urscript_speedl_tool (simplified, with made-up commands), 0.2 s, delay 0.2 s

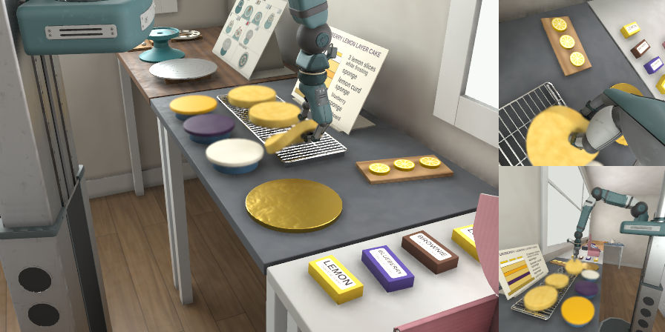R 130 512 1180, -34 80 50, 44 60 -66, 17, tips 16 29 124, 21 60 125, 4 61 125. Camera 1469, -1 46 89, 100 1 0

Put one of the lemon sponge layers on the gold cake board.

speedl(in_tool([0.000, -0.116, -0.045, 0.00, 0.00, 0.00]), a=5)
rq_move(254)
set_thumb([-0.001, -0.006, 0.003])
set_index([0.000, 0.000, 0.000])
set_middle([0.000, 0.000, 0.000])
